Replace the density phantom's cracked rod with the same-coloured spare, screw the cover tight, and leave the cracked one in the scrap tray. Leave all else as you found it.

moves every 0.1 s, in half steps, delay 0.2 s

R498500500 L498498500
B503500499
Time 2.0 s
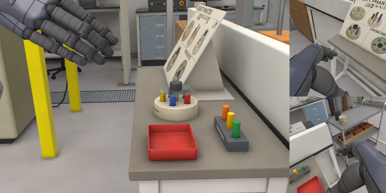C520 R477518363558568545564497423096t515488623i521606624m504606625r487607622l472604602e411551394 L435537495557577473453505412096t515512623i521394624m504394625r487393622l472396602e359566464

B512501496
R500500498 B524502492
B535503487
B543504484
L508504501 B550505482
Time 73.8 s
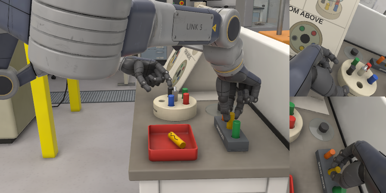C520 R546569406500600500566500575007t516535624i524555625m506560625r490540562l479540556e482509325 L508569463542553426412503453038t515489625i515417626m506456574r490460566l479461559e391564466

R498496500r500501497l500501498
R498480500
R498462500
R498450502500496500500r500501499l500501499e504476498
R496442502500492500500e504468496
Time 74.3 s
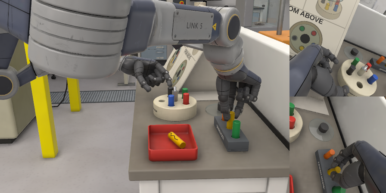C520 R546568406500600500566500575008t516535624i523556625m506560625r490541557l478540553e482508325 L508569463542553426412503453038t515489625i515417626m506456574r490460566l479461559e391564466

R494428504500484500500e506470500
R488420510500476500500t499507498r500501499l500501499e508474504
R467442535500470500500e512478510
R443472561500464500500e516494520
R431490575500462500500r499501500e518506526
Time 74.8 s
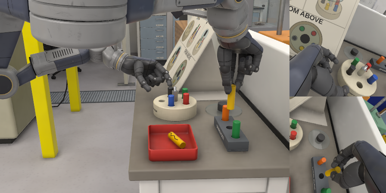C520 R545551407500600500557500582008t516535624i523556625m506560625r490542556l478542551e483500324 L508569463542553426412503453038t515489625i515417626m506456574r490460566l479461559e391563466

R427496577500464502500e521506530
R425498577500464502500e525504538
R425498577500462500500e525502540
R427500577500462500500
R429500575500464500500
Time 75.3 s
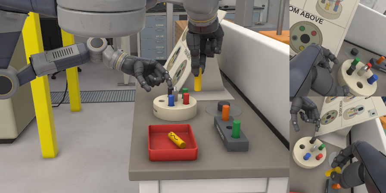C520 R528547426500600500526500596008t515535624i523556625m506560625r490543556l478542551e489500331 L508569463542553426412503453038t515489625i515417626m506456574r490460566l479461559e391563466

R437504565502468500500
R451512551502474500500
R471528529500478500500e508516528
R488544510500482500500e502522516
R496548500500486500500e498530510
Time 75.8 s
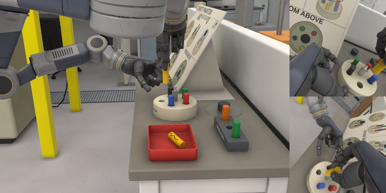C520 R510549444500600500495500600008t515535624i523556625m506560625r489543556l478542551e494503344 L508569463542553426412503453038t515489625i515417626m506456574r490460566l479461559e391563466

R498544498500488500500e496530508
R498526500e498516506
R498508500502498500500
hold
R498498500500500500500
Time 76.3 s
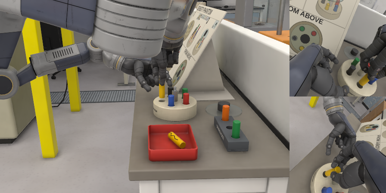C520 R509559445500600500482500598008t515535624i523556625m506560625r489543556l478542551e494508347 L508569463542553426412503453038t515489625i515417626m506456574r490460566l479461559e391563466

R498498500
hold
R498504498
R496510496
R496514498500500502500
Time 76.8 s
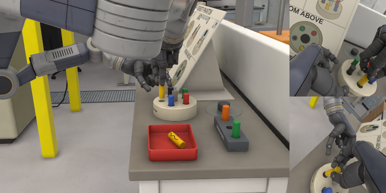C520 R509559445500600500482500598008t515535624i523556625m506560625r489543556l478542551e494509346 L508569463542553426412503453038t515489625i515417626m506456574r490460566l479461559e391564466

R496516498
R498510500
R498502500
hold
hold
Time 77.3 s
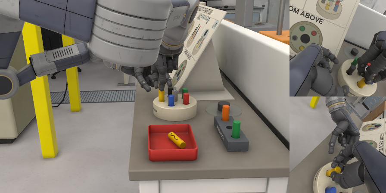C520 R509563445499600500482500598008t515535624i523556625m506560625r489543556l478542551e493511346 L508569463542553426412503453038t515489625i515417626m506456574r490460566l479461559e391564466

R498508500
R498520500
R498524500
R498522500t499506498i500498499m500496498
R498514500t500502500i500499500m500498500
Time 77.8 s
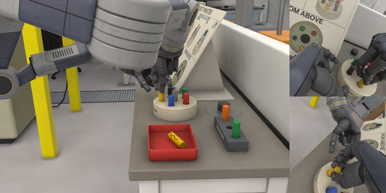C520 R509565445499600500482500598008t515535624i523556625m506560625r489543556l478542551e493512346 L508569463542553426412503453038t515489625i515417626m506456574r490460566l479461559e391564466

Rt500499500i500501500m500501500
Rt500498500i500502500m500502500
Rt500497500i500504500m500503500
Rt500496500i500504500m500504500
Rt500497500i500505500m500502500r500499502l500499501
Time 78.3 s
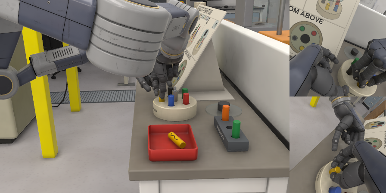C520 R509568445499600500482499598011t515533624i524557625m506561625r489543556l478542551e493514347 L508569463542553426412503453038t515489625i515417626m506456574r490460566l479461559e391564466

Ri500505500m500501500r501497503l500499502
Rt500499500r500498506l501498505
Rr500500504l501499503
Rr500500503l501499505
Rr500500502l501499504
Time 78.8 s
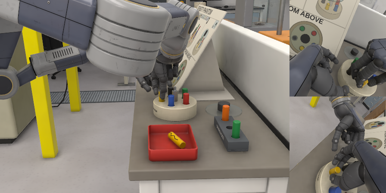C520 R509568445499600500482499598020t515530624i524564625m506564625r490540560l478541553e493514347 L508569463542553426412503453038t515489625i515417626m506456574r490460566l479461559e391564466

Rr500500502l501499503
Rr500500502
Rr500500502l500500501
R498496500r500500502
R498480500e504484498
R498462500t500495500i500505501m500505500e508474500
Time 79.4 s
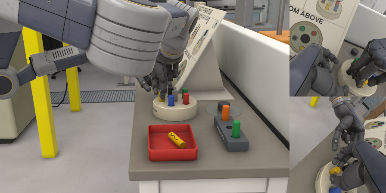C520 R509568445499600500482499598020t515529624i524564625m506564625r490540565l479539559e493514347 L508569463542553426412503453038t515489625i515417626m506456574r490460566l479461559e391564466

R506450498500504498500t500487500i500513501m500513500e508472498
R518448500500510500500i500512500e508472500
R550464499500514500500e508480510
R584486499500516500500e510490524
R602496500500516500500e513494536
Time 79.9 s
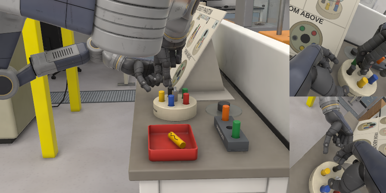C520 R512558445499600500487500599044t515518624i524576625m506576625r490541566l479539560e494508346 L508569463542553426412503453038t515489625i515417626m506456574r490460566l479461559e391564466

R606500500500518498500e513494540
R606500498500518498500e513494546
R602504498498518498500e511498554
R586520498498520498500e507504550
R564540499500520498500e503512540
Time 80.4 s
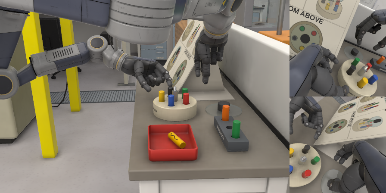C520 R541557445499600500503500600046t515516624i524578625m506577625r490541566l479539560e497506355 L508569463542553426412503453038t515489625i515417626m506456574r490460566l479461559e391563466

R534550499500516498500
R508546498500510498500
R498528498
R496508498500502498500
R498500500
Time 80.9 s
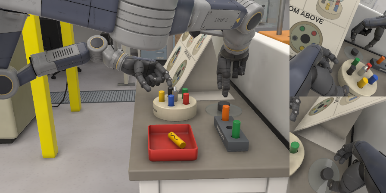C520 R552567445499600500516501599046t515516624i524578625m506577625r490541566l479539560e498509364 L508569463542553426412503453038t515489625i515417626m506456574r490460566l479461559e391563466

hold
R498502500t500502500m500499500 L500500498
R496514500t500501500i500499500 L508502484
R496526500 L513504470
R498530500 L513506468
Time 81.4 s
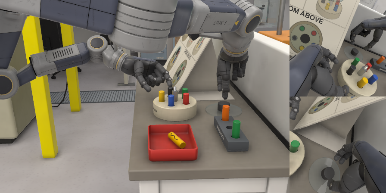C520 R552569445500600500517500599045t515517624i524578625m506577625r490541566l479539560e498510364 L508569463542553426412503452038t515489625i515417626m506456574r490460566l479461559e391563466

R498528500 L512504474
R498526500 L510506480
R498524500t500504500i500496500m500496500 L506510484
R498514500t500512500i500488500m500489500 L502514492
Rt500504500i500499500m500498500 L498518498
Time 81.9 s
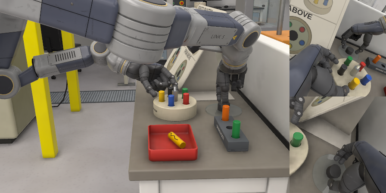C520 R552577445500600500517500599044t515517624i524577625m506576625r490541566l479539560e496514366 L512571455541553426412503453038t515489625i515417626m506456574r490460566l479461559e392564468

Rt501518496i499492498m500492497r500500498l500500498 L498520500
Rt503531489i498486496m500485494r500500497 L498524498t496500500
Rt505542480i498478493m499477490r500500497l501500497 L498524498t494500500
Rt505539481r500500497 L498522496t492500499i498499499
Rt505540481i497479493m500477491r500500497l501501498 Lt490500499
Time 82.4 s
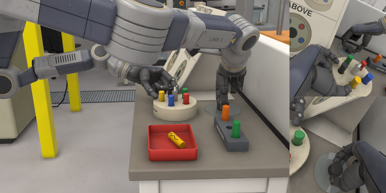C520 R552578445500600500517500599026t515528623i524568625m506569625r490540564l478539558e496515366 L513573455543552426412504452038t521490625i518417626m506456574r490460566l479461559e392564468

R500500498t504538481m500478491r500500497l501501498 Lt488500500i497499500
R500496498t503534485i497482495m500481493r500500497l500500498 Lt487500500i496499500
R500482500500496500500t502530488i498485496m500484494l500500498 Lt486499499
R500462500500490500500t501526490i498486496m501485494r500501497l500500498e506478500 L498522496502500504500t485499499i496498500
R500446500500480500500t500523492i498488497m500487495l500501498e508468506 Lt484499499i495498500
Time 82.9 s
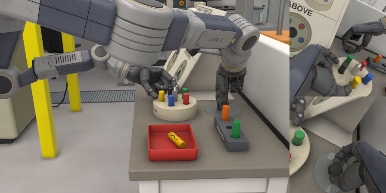C520 R552577445500600500517500599025t516529624i524568625m505569625r490540559l479540554e496515366 L513573455543551426412504452038t521490624i517417625m506456574r490460566l479461559e392564468

R500434500500472500500t500521493i498489497m499488496e508464514 Lt484499499
R496430502500468500500t500519494i498490497r499501499l500501499e510464522 Lt483499499i495498500
R492432500500466500500t500518494i498491497m500489496l500501499e510464526 Lt482499499
R482448500500464500500r500501499e506472522
R472464500500464500500t501522493i498490497m500488495r500501499 Lt482498498i496498499
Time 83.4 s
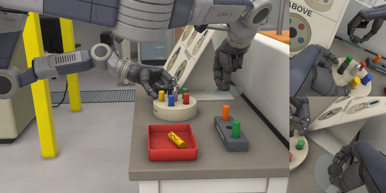C520 R551562445501600500494500600026t515527624i524568625m505569625r490542557l478541552e498508369 L513572455543551425412504452038t519490624i515418626m506456574r490460566l479461559e392564468

R462482501498464502500t502528490i498487496m500485494 Lt481498498
R454492501498464502500t502531488i498485496m500483494 Li496497499
R452498501500464500500t502532487m500483493 Lt480498497
R452500499500464500500
R452500499500464502500t503531488m499484493 Lt479498497
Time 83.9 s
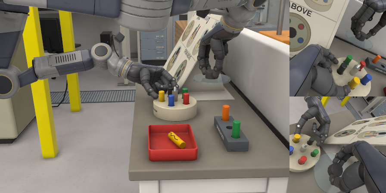C520 R542555445501600500460501592025t515528624i524567625m506568625r490543556l478542551e499504372 L513572455542551425412503452038t518490625i515417625m506456574r490460566l479461559e392564468

R452500501500464502500t502529489i498486496m499484494e500500504
R452500501500464500500t502526490i498488496m499486494e502496502
R452500501498464500500t502524492i498489497m500487495
R452500501498464502500t502523492i498490497 Li497498500
R452502501500464502500m500488495
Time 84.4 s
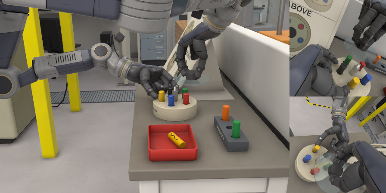C520 R529555445501600500432501573025t515528624i524567625m505568625r490543556l478542551e499504372 L513572455543551425412503452038t517490624i514417625m506456574r490460566l479461559e392564468

R458504501500466500500t501522493m500488496
R468506501500470500500 Lt480498498
R482512502500476502500 Li498497500
R494514502500482502500 Lt480499498
Rt501524492i499489497m500487495
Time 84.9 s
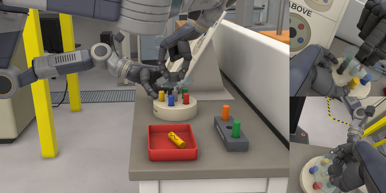C520 R518556445501600500413500548026t515527624i523567625m506568625r490543556l478542551e499506374 L513572455543551425412503452038t517490624i514417625m506456574r490460566l479461559e392564468

R500502500498498500500
Rt501526491i498488497m500486495
hold
hold
hold
